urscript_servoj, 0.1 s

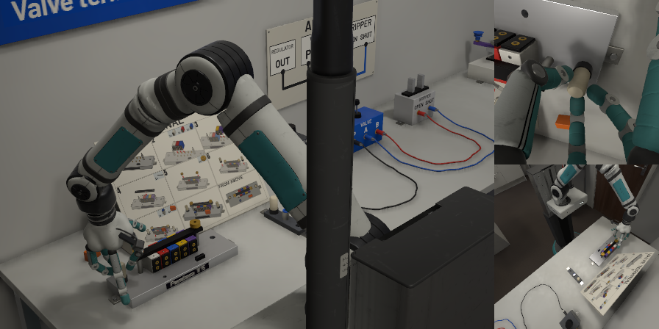R joints -18 37 98 -20 44 -13, 618 117 69, 11 -22 -97, 71 70 -8, 24, tips 0 -20 147, 104 -34 136, 12 16 146, -11 16 147, -104 -33 136. Torso joints 726. Base. Camera -527 703 935, 68 -57 -45, -66 -75 -3
servoj([-0.3095, 0.6377, 1.7186, -0.3471, 0.7748, -0.2320])
rq_move(217)
set_thumb([0.000, -0.020, 0.147])
set_index([0.104, -0.034, 0.136])
set_middle([0.012, 0.016, 0.146])
set_ring([-0.011, 0.016, 0.147])
set_little([-0.104, -0.033, 0.136])
set_torso([0.726])
set_base([0.000, 0.000, 0.0000])

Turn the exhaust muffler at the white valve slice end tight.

servoj([-0.2998, 0.5998, 1.7864, -0.3512, 0.6698, -0.5396])
rq_move(227)
set_thumb([0.000, -0.015, 0.146])
set_index([0.112, -0.037, 0.129])
set_middle([0.010, 0.014, 0.146])
set_ring([-0.009, 0.012, 0.146])
set_little([-0.113, -0.036, 0.129])
